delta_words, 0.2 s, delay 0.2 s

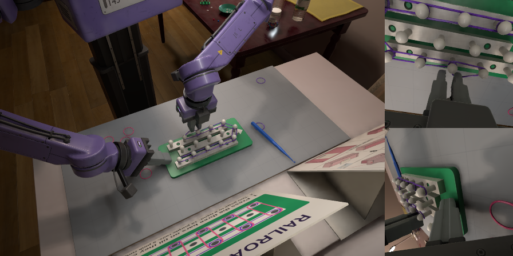R -81 580 343, 71 62 33, -56 78 -27, 0. L -2 558 442, -6 99 13, -90 0 -43, 12. Base. Camera 612, -1 79 61, 100 1 0

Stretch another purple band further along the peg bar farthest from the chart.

R down 10 tipleft 1 open 1 L up 7 near 1 tipaway 0 close 2 B500500500
